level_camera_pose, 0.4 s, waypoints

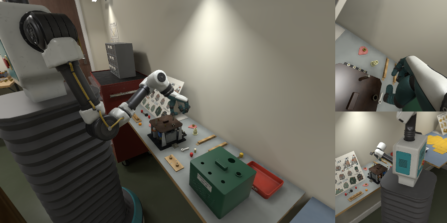R 56 377 712, 6 98 -17, 95 -1 30, 13, tips 17 27 106, 17 67 108, 7 43 74, -10 40 66, -21 39 59. Base. Camera 1333, -1 44 90, 100 3 0
R514594428506598483595499530013t500500500i500500500m500500500r500500500l500500500 B500500500

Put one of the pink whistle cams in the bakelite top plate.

R530609447515598484575499567014i499500500
